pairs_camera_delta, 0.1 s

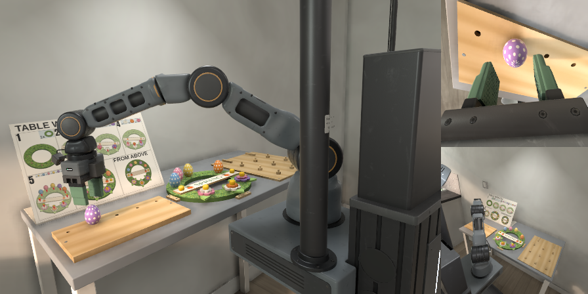R -344 128 772, 6 98 21, 27 -22 94, 48. Base. Camera 347, -6 -98 -21

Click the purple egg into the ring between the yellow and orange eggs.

position x=+1 y=+8 z=+2 rotation rx=+0.0 ry=+0.1 rz=+0.0 | base forward=+0 left=+0 turn_left=+0.0
